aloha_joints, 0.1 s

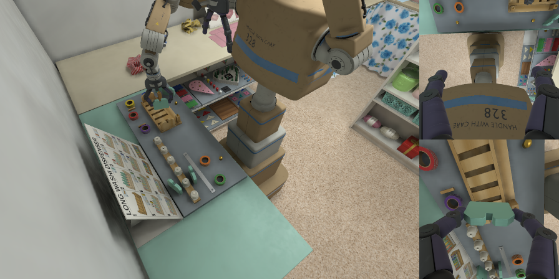R joints 101 14 -127 71 -60 21 -12, 472 -226 951, 0 0 -100, -95 32 0, 66, tips 0 -42 146, 0 41 147. L joints 162 -19 -123 78 -21 76 -52, 279 -54 1279, 0 0 -100, 0 -100 0, 126, tips 0 75 146, 0 -74 147. Torso joints 588. Base. Camera 717 543 1675, -34 -50 -80, -83 56 0
[2.836, -0.335, -2.148, 1.356, -0.371, 1.323, -0.906, 1.00, 0.000, 0.075, 0.146, 0.000, -0.074, 0.147, 1.763, 0.239, -2.217, 1.239, -1.050, 0.358, -0.213, 0.52, 0.000, -0.042, 0.146, 0.000, 0.041, 0.147, 0.588, 0.000, 0.000, 0.000]

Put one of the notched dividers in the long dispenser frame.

[2.832, -0.336, -2.146, 1.360, -0.372, 1.315, -0.904, 1.00, 0.000, 0.075, 0.146, 0.000, -0.074, 0.147, 1.661, 0.172, -2.213, 1.122, -1.026, 0.326, -0.460, 0.41, 0.000, -0.024, 0.143, 0.000, 0.016, 0.142, 0.590, 0.000, 0.000, 0.000]
